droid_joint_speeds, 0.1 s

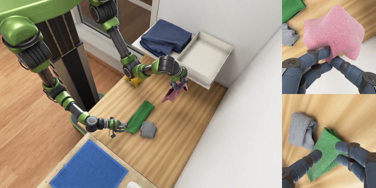R joints 0 -14 107 71 -51 104, 498 -80 88, 41 45 -79, -53 -59 -61, 21, tips 0 -20 146, 12 18 146, -12 19 146. L joints -9 38 105 -45 -107 -142, 643 231 387, 15 11 -98, 53 83 18, 0, tips 0 11 144, 12 -6 147, -12 -1 146. Torso joints 672. Base. Camera 809 -376 1241, -30 43 -85, 77 64 5

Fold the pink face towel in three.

[0.00, 0.00, 0.00, 0.00, 0.00, 0.00, 0.83, 0.000, 0.000, 0.000, 0.000, 0.000, 0.000, 0.000, 0.000, 0.000, -0.12, 0.00, 0.16, -0.11, 0.06, -0.11, 1.00, 0.000, 0.000, 0.000, 0.000, 0.000, 0.000, 0.000, 0.000, 0.000, 0.000, 0.000, 0.000, 0.00]
